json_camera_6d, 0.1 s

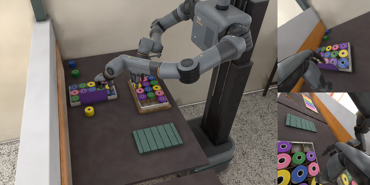R 1 -58 1450, 0 76 65, -50 56 -65, 40, tips 17 8 124, 27 85 125, 6 44 71, -13 40 64. L -185 -18 1387, 3 76 65, 82 35 -45, 41, tips 17 -7 123, 27 -85 125, 6 -44 75, -13 -40 67. Base. Camera 997, -1 -76 -65
{"right": {"position": [0.001, -0.058, 1.450], "rotation": [0.864, 0.326, -0.384, -0.504, 0.565, -0.654], "gripper": 0.040, "thumb": [0.017, 0.008, 0.124], "index": [0.027, 0.085, 0.125], "middle": [0.006, 0.044, 0.071], "ring": [-0.013, 0.040, 0.064]}, "left": {"position": [-0.185, -0.018, 1.387], "rotation": [0.569, -0.549, 0.612, 0.822, 0.349, -0.450], "gripper": 0.041, "thumb": [0.017, -0.007, 0.123], "index": [0.027, -0.085, 0.125], "middle": [0.006, -0.044, 0.075], "ring": [-0.013, -0.040, 0.067]}, "base": [0.000, 0.000, 0.000]}

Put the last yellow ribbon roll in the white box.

{"right": {"position": [0.002, -0.069, 1.440], "rotation": [0.864, 0.322, -0.388, -0.504, 0.568, -0.651], "gripper": 0.041, "thumb": [0.017, 0.007, 0.124], "index": [0.027, 0.086, 0.125], "middle": [0.006, 0.044, 0.074], "ring": [-0.013, 0.040, 0.066]}, "left": {"position": [-0.207, -0.025, 1.392], "rotation": [0.566, -0.542, 0.621, 0.824, 0.354, -0.442], "gripper": 0.041, "thumb": [0.017, -0.007, 0.123], "index": [0.027, -0.085, 0.125], "middle": [0.006, -0.044, 0.074], "ring": [-0.013, -0.040, 0.066]}, "base": [0.000, 0.000, 0.000]}
